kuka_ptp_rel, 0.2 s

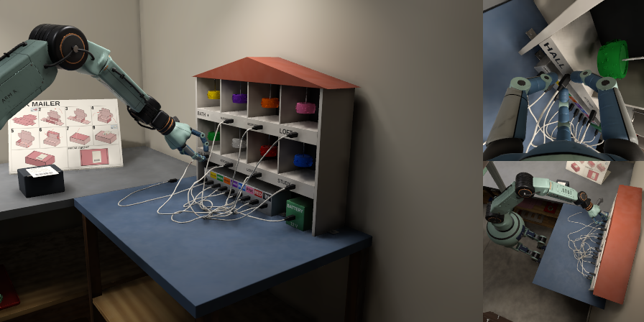R joints -24 40 78 104 -24 -30, 709 230 127, 76 -5 -65, 27 -88 38, 25, tips 0 -19 146, 19 11 146, -18 11 147. Torso joints 208. Base. Camera -17 -975 454, 58 78 -24, 80 -59 1

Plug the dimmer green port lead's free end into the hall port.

PTP_REL {A1 -0.92, A2 -2.66, A3 6.28, A4 -13.22, A5 -0.85, A6 13.82}
GRIP(0.0)
SET_thumb({thumb_x 0.0, thumb_y 18.0, thumb_z -10.2})
SET_index({index_x -23.3, index_y -13.5, index_z -15.4})
SET_middle({middle_x 22.1, middle_y -12.6, middle_z -16.2})
